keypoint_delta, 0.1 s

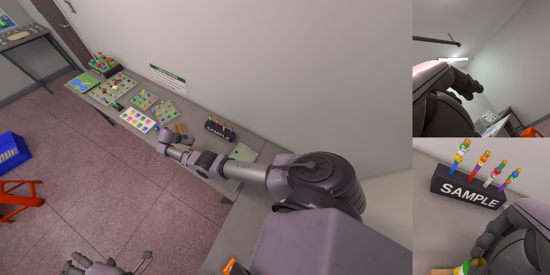R -123 821 431, 0 100 0, 90 0 44, 8, tips 15 35 124, 21 58 125, 5 58 125, -12 43 56, -28 40 51. L -378 599 -125, -77 61 19, 58 79 -19, 96, tips 15 12 123, 26 -105 124, 5 -106 125, -16 -106 122, -40 -102 103. Base. Camera 983, 0 87 50, 100 0 0

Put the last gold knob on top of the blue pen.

R500501500497500497505500501t500499500i500501500m500501500r500499500l500500500 L500500500 B500500500
